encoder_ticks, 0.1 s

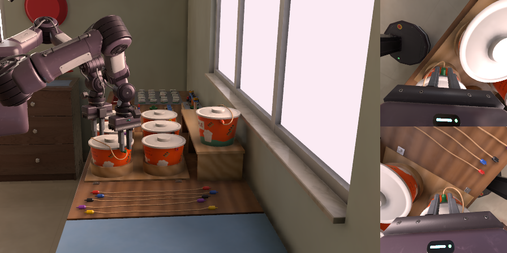R joints 118 14 -127 101 -56 21 73, 468 -53 130, 0 0 -100, -98 -20 0, 20. L joints 116 35 -123 114 -65 12 88, 431 142 130, 0 -1 -100, 98 20 0, 20. Torso joints 703. Base. Camera -90 -1449 644, 49 83 -28, 86 -51 2
3388,2203,607,3194,1408,2286,2883,20,3363,2441,653,3349,1304,2182,3048,20,703,0,0,2048

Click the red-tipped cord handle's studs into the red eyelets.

3437,2217,614,3205,1392,2330,2891,20,3408,2455,676,3371,1273,2220,3042,20,703,0,0,2048
